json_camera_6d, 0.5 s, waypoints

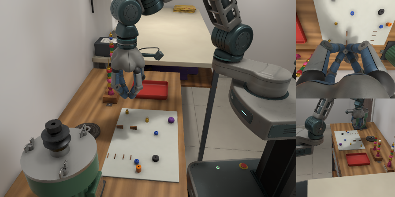R -64 -21 780, -1 85 53, -77 33 -55, 13, tips 0 -17 157, 16 0 157, 0 16 158, -16 0 157. Base. Camera 555, 1 -85 -53
{"arm": {"position": [-0.064, -0.021, 0.780], "rotation": [0.644, 0.410, -0.646, -0.765, 0.333, -0.551], "gripper": 0.013, "thumb": [0.000, -0.017, 0.157], "index": [0.016, 0.000, 0.157], "middle": [0.000, 0.016, 0.158], "ring": [-0.016, 0.000, 0.157]}, "base": [0.000, 0.000, 0.000]}

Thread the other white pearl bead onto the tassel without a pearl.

{"arm": {"position": [-0.113, -0.111, 0.846], "rotation": [0.643, 0.412, -0.645, -0.765, 0.334, -0.550], "gripper": 0.000, "thumb": [0.000, -0.014, 0.155], "index": [0.011, -0.001, 0.156], "middle": [0.000, 0.011, 0.156], "ring": [-0.011, -0.001, 0.156]}, "base": [0.000, 0.000, 0.000]}
